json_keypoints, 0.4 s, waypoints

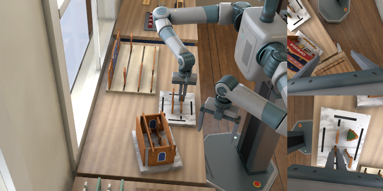R 421 -6 62, 0 1 -100, 97 -22 0, 7. L 399 446 257, 0 0 -100, -81 58 0, 128. Base. Camera 878 1407 1343, -13 -75 -65, -99 15 3
{"right": {"points": [420.8, -6.7, 181.7, 407.8, -2.9, 61.7, 434.2, -9.0, 61.8]}, "left": {"points": [399.0, 446.1, 377.2, 339.3, 489.3, 257.0, 459.4, 402.9, 257.4]}, "base": [0.0, 0.0, 0.000]}

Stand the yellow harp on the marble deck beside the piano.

{"right": {"points": [421.4, -6.3, 172.7, 411.8, -3.6, 52.7, 431.3, -8.1, 52.7]}, "left": {"points": [399.1, 445.9, 377.2, 339.4, 489.1, 257.0, 459.6, 402.7, 257.4]}, "base": [0.0, 0.1, 0.000]}
